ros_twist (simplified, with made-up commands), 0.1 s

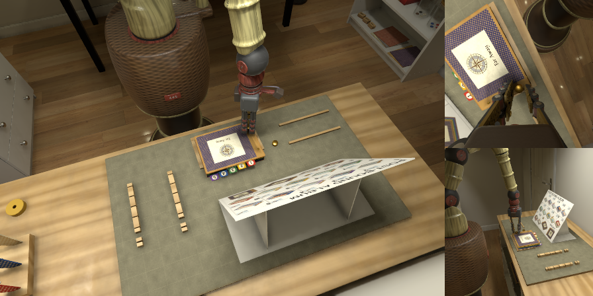R 423 225 62, 1 0 -100, -92 40 -1, 28. Base. Camera 943 12 831, -51 11 -85, 28 96 -4

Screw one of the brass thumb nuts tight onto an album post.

twist: {linear: {x: 0.007, y: -0.001, z: 0.001}, angular: {x: -0.07, y: -0.05, z: 1.90}}
gripper: {position: 0.028}
cmd_vel: {linear: {x: 0.000, y: 0.000}, angular: {z: 0.00}}
